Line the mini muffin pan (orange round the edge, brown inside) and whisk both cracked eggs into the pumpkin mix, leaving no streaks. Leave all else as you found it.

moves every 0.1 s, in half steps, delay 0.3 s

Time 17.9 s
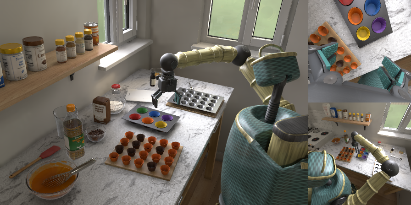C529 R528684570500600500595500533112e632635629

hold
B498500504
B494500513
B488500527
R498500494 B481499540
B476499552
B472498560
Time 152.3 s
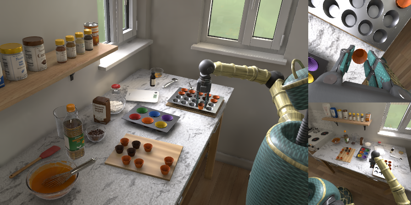C529 R587709622499600500597501475038e698679648

R559512562
R533532531502500499500
R512530512
R501514502
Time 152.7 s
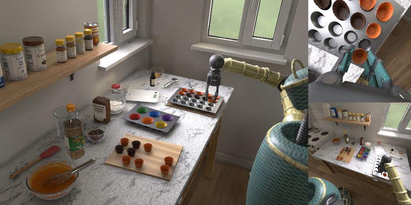C529 R604708642499600500597501477038e718684645

R499504498
hold
hold
R499500498
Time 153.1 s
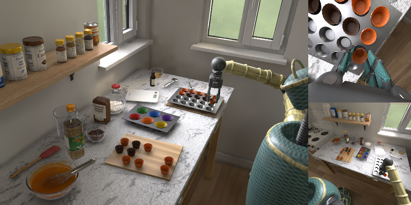C529 R607713645500600500597501477038e723687644

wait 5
R499498498
hold
hold
R497516499
R496530500
R496528500
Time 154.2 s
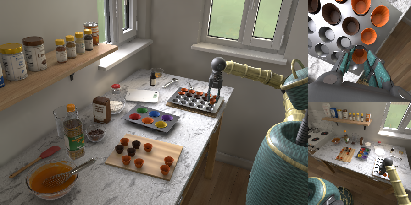C529 R607713645500600501597500477038e723687644

R497514499500500500514
R501504497
hold
hold
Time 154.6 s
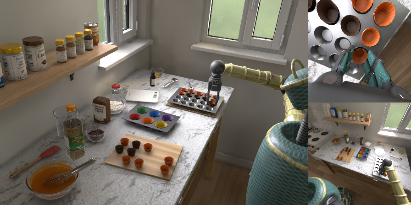C529 R606718645500600501597500477038e724688644

R497496497
R490476491e485498505
R476458480
R444468457
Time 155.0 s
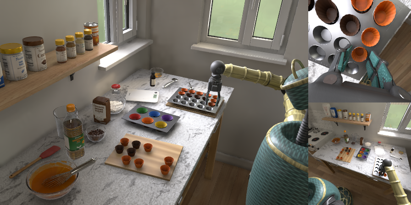C529 R606718645500600501597500477052e724688644

R412486433
R396498421
R395500419e389476515
R397500418e385480511
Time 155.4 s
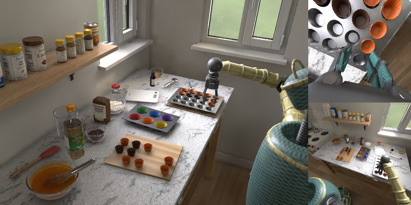C529 R600712640499600501597501477052e717685646

R395500419e384478504
R395500419
R397500418
R395500419
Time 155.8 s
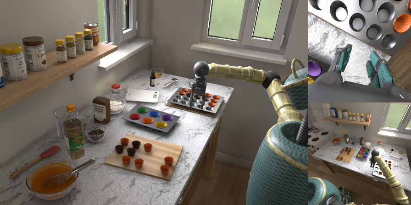C529 R575712620500600501597500477052e693679649

R395500419498498501500e380482480
R395498419e380486474
R395498419e381486466
R395498419e382484459
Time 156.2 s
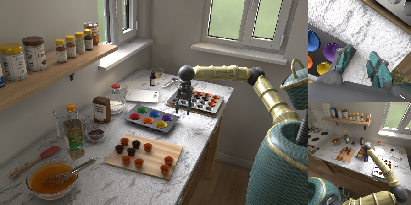C529 R553712602501600501597500477052e667673646

R395500419e384488454
R394500421e386492449
R394500421
R396500421
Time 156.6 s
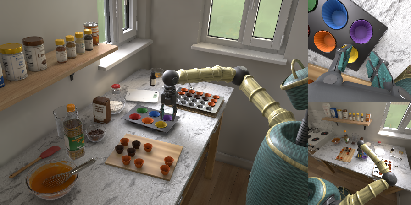C529 R530712584501600500597499477052e640670639

R395500419
R394498421
R396498421e402504420
R396500421
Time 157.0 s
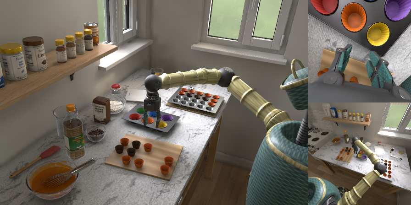C529 R508712567501600500597499477052e615667626

R400502425
R420510441
R445518458
R472516481
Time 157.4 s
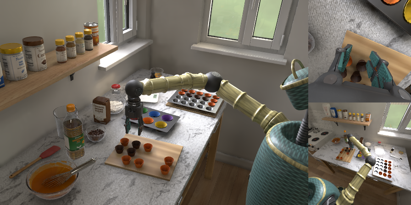C529 R485713549501600500597499477052e593667607

R490510498
R499506503
hold
hold
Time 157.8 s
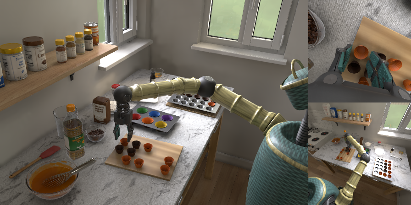C529 R475716541501600500597499477052e582668594

hold
hold
hold
hold
R501500502
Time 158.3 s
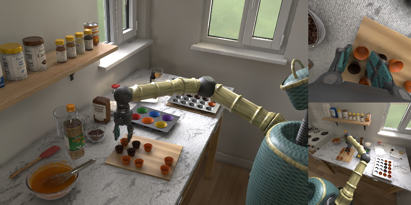C529 R475716541500600500597500477052e582669595

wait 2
R502500499
hold
R500500500499502498500
R504508498499508498500
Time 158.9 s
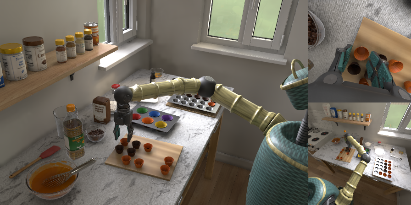C529 R475716542500600500597500477052e583669595

R506516498500512500500
R506518498
R502514499
R499512498
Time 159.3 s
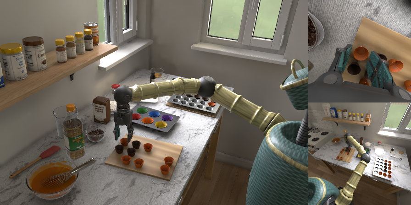C529 R475717542501600500597499476052e583669595

R500508500
hold
R500500500
R499500498500502500485
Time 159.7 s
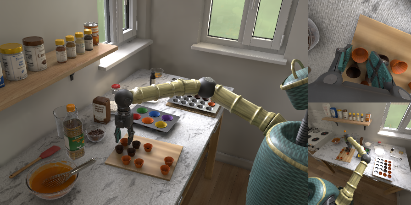C529 R476720541500600500596500472052e583671596

hold
hold
hold
hold
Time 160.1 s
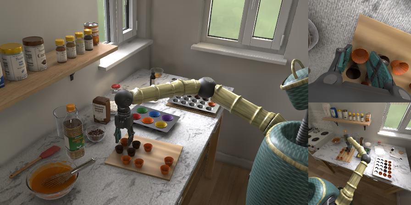C529 R476721541500600500596500471051e583671596

hold
hold
R502476499
R504452505
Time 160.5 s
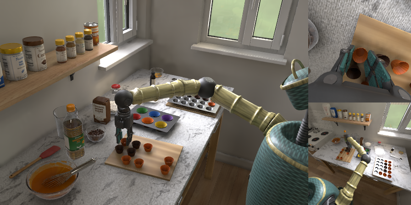C529 R476721541500600500596500471039e583671596

R518440527500498500500
R536446554500496500500
R554466584498496501500
R564488599498496501500
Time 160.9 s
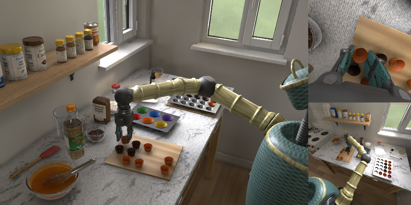C529 R476718541500600500596500471038e583668596

R567500604499494498500e575512579
R567500606501494497500e575514572
R567500604502494499500
R567500606500494500500
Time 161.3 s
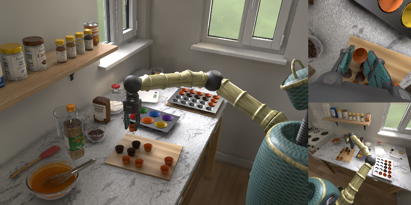C529 R487709558499600500596500474038e596665609

R567500606499494498500
R567500604499496498500
R567500604499496498500e577516547
R567500604502494499500
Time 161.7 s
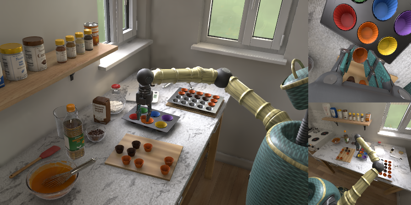C529 R501709581499600500598501478038e613667624

R567500604502494499500
R567498604502494499500
R567498604499494498500
R567500604499496498500e573516527
